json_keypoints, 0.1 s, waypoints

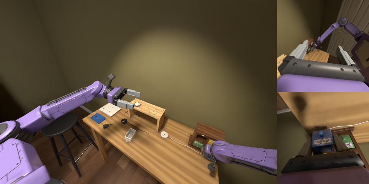R 638 -224 871, 48 -6 -87, 11 99 0, 66. L 457 227 1267, 17 -98 -12, -98 -17 0, 94. Base. Camera 131 41 1521, 78 40 -49, 45 -89 0
{"right": {"points": [580.3, -217.7, 975.6, 633.5, -267.0, 870.8, 643.1, -181.9, 870.8]}, "left": {"points": [435.8, 344.0, 1281.0, 400.4, 216.7, 1267.1, 512.7, 236.6, 1266.9]}, "base": [0.0, 0.0, 0.000]}

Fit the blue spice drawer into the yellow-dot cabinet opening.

{"right": {"points": [555.3, -213.5, 975.5, 608.8, -262.7, 870.8, 618.5, -177.6, 870.8]}, "left": {"points": [435.5, 343.8, 1280.9, 400.1, 216.5, 1267.0, 512.4, 236.4, 1266.8]}}
